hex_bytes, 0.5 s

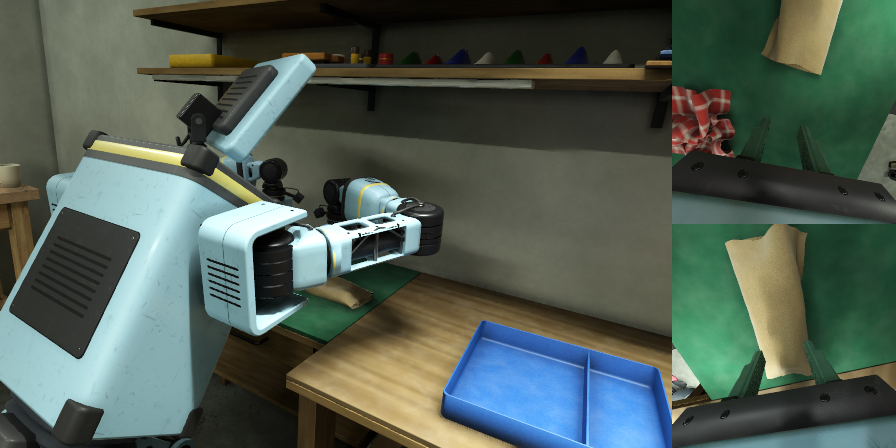R 25 428 1119, 1 100 0, 57 -1 82, 54. L -166 403 1264, 4 100 -4, -60 -1 -80, 39. Base. Camera 513, 1 27 96, 100 -5 0

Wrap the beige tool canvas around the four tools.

8E17EB95A7FA801851000800800800800800800A53800800800
